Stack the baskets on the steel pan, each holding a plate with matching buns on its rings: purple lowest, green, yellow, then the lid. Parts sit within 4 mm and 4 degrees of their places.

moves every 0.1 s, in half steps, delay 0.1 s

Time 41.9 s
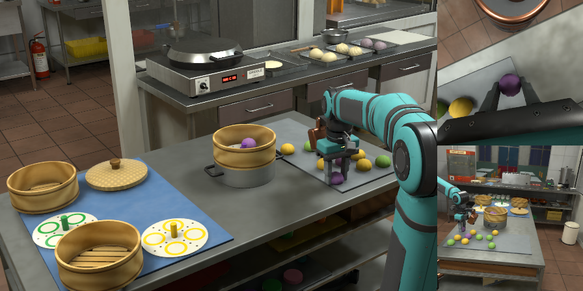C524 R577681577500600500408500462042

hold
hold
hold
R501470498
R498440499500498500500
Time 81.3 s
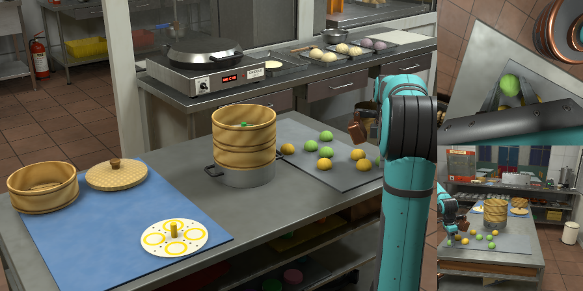C524 R616681601500600500472499404040

R484414496
R467398495
R440398494
R419406492
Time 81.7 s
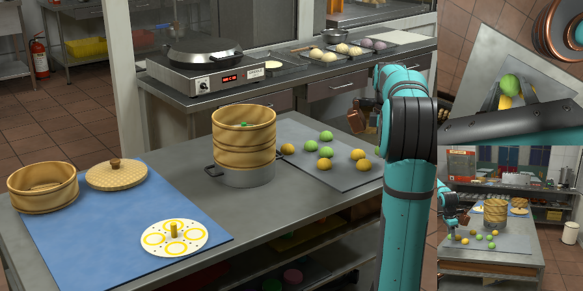C524 R614670600500600500472500404040

R402416491
R393424491
R389430490500502500500
R385434490
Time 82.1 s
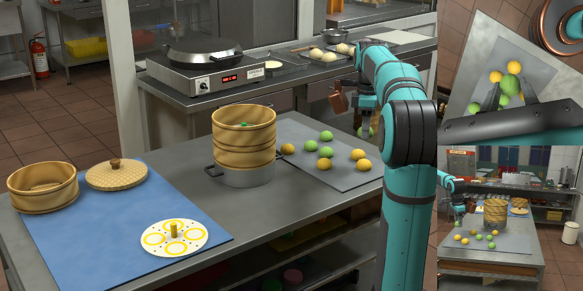C524 R599655600500600500472500404040

R385436490
R383438491
R383440491
R380442490
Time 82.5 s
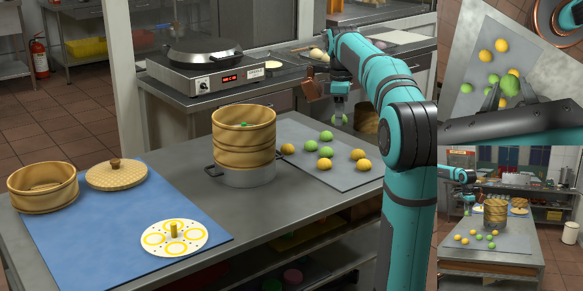C524 R579644598501600500471500404040

R380446490501502502500
R378450490
R376456489
R374464490
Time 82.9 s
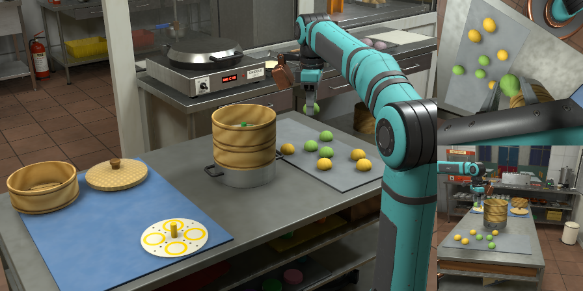C524 R556633597501600500471500404040

R372474491
R376482490
R391490492
R412496493501502502500
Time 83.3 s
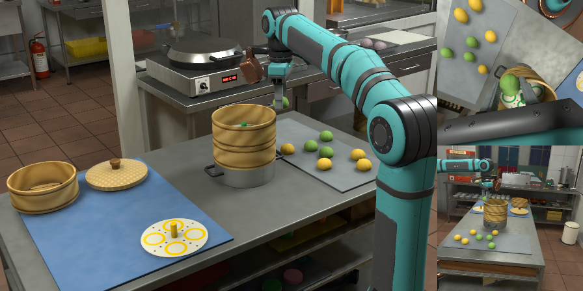C524 R534629595501600500471500404040

R446500496
hold
R495498497
hold
